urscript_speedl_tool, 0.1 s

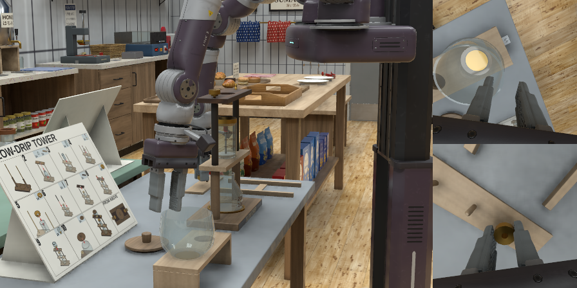R -49 487 2109, 0 100 0, 47 0 -88, 28. L -99 346 1259, -11 99 -8, -79 -14 -60, 34. Base. Camera 527, 0 18 98, 100 1 0

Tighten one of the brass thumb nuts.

speedl(in_tool([-0.006, 0.034, -0.063, 0.04, -0.06, -0.44]), a=5) # right
rq_move(200) # right
speedl(in_tool([-0.026, -0.038, -0.044, 0.00, 0.07, -0.43]), a=5) # left
rq_move(162) # left
set_base([0.000, 0.000, 0.00])
